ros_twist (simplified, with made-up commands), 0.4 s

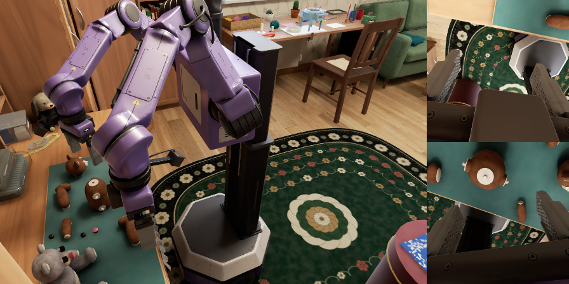R 492 69 209, 0 0 -100, 54 -84 0, 94. L 389 437 276, 0 0 -100, 0 -100 0, 94. Base. Camera 398 822 757, -31 -73 -61, -92 40 0

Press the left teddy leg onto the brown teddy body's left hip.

right_twist: {linear: {x: 0.005, y: 0.012, z: -0.058}, angular: {x: 0.00, y: 0.01, z: -1.80}}
right_gripper: {position: 0.094}
left_twist: {linear: {x: 0.000, y: 0.000, z: 0.000}, angular: {x: 0.00, y: 0.00, z: 0.00}}
left_gripper: {position: 0.094}
cmd_vel: {linear: {x: 0.000, y: 0.000}, angular: {z: 0.000}}
